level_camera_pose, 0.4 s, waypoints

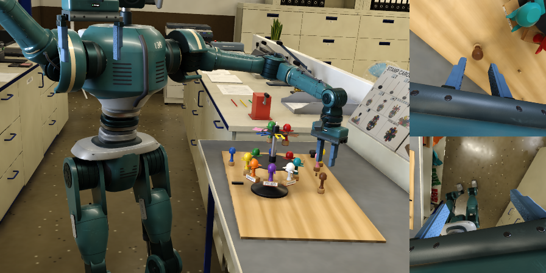R -240 141 1002, 0 100 0, -80 0 -60, 110. L 422 497 1394, 0 100 0, -59 0 80, 40. Base. Camera 621, 2 30 95, 100 -5 0
R440535501500600500420500440110 L605624599500600500441500580040 B500500500

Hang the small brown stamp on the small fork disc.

L605636598500600500440500580040
